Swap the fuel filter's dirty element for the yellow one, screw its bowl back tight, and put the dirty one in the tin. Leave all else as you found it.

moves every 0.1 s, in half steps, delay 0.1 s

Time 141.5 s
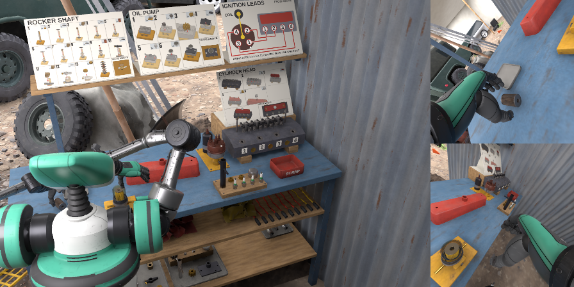C530 R418739583499596529582484555076t515501625i521592625m504593625r487592621l473591608e473666544 L327779607493598518477516404063t515492625i521414625m504414625r487414622l473413610e272730508

R523484478508474496500l499503499e562530493 L502502501499528515500
R516486485505480498500e543526494 L501500503498526512500
R507492492503488497500e530516498 L502504501498524512500
L501502503498524512500
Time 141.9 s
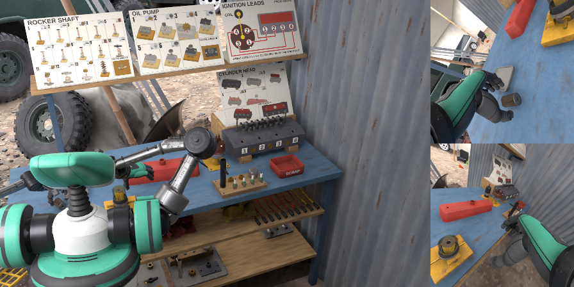C530 R423736579495594533570480568076t515501625i521592625m504593625r487592621l472592608e487672542 L328780607487597519456511411063t515492625i521414625m504414625r487414622l473413610e272729509

R500500500500500500500 L500506500498524512500
L500504500498522512500
R501498498 L499504502498520512500
L501504503499520510500
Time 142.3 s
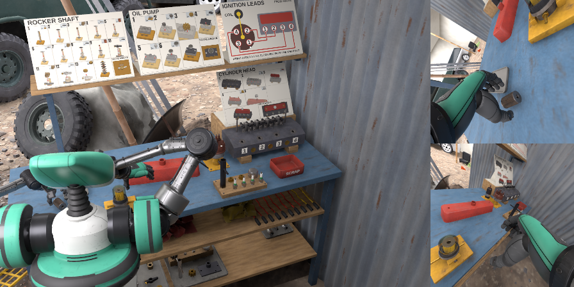C530 R423735579495594534570479569076t515501625i521592625m504593625r487592621l472592608e488673542 L328781607482596520442506419063t515492625i521414625m504414625r487414622l473413610e272729510

L499516504499516508500
R500500500 L494532506498510506500e502498507
L491540507499508504500e504502508
L490538509499506502500
